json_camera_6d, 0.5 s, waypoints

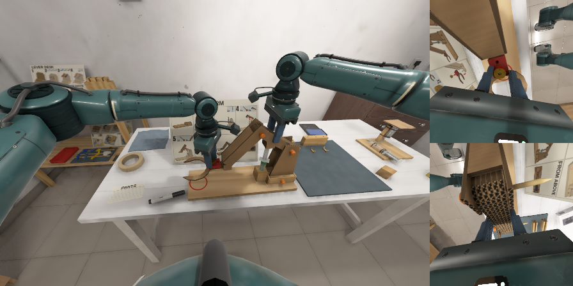R 196 -25 483, 2 78 62, -15 -61 78, 35. L -12 61 513, 8 78 62, -36 60 -71, 34. Base. Head 0 38. Camera 516, 0 -79 -62
{"right": {"position": [0.196, -0.025, 0.483], "rotation": [-0.989, 0.108, -0.100, -0.146, -0.610, 0.779], "gripper": 0.035}, "left": {"position": [-0.012, 0.061, 0.513], "rotation": [0.930, 0.164, -0.330, -0.359, 0.603, -0.712], "gripper": 0.034}, "base": [0.000, 0.000, 0.000], "head": [0.001, 0.664]}

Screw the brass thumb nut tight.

{"right": {"position": [0.196, -0.025, 0.483], "rotation": [-0.989, 0.110, -0.102, -0.148, -0.612, 0.777], "gripper": 0.000}, "left": {"position": [-0.011, 0.060, 0.514], "rotation": [0.696, -0.495, 0.519, 0.714, 0.401, -0.574], "gripper": 0.034}, "base": [0.000, 0.000, 0.000], "head": [0.001, 0.664]}
